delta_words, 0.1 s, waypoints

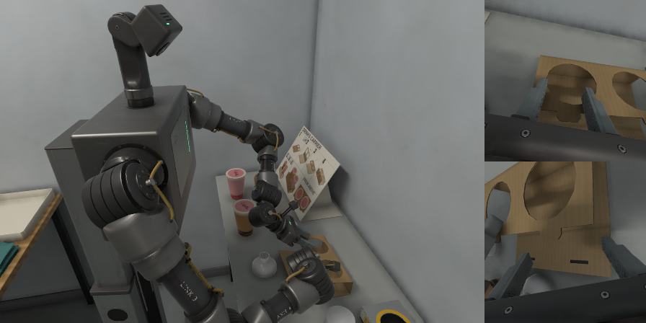R 175 800 691, 19 84 51, 25 46 -85, 96. L 204 775 832, 79 61 7, 9 0 -100, 49. Base. Camera 863, -2 47 88, 100 4 0

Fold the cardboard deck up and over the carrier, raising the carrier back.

R up 4 away 3 tipaway 2 cw 2 tipleft 7 open 4 L left 2 down 3 cw 2 tipleft 2 B500500500
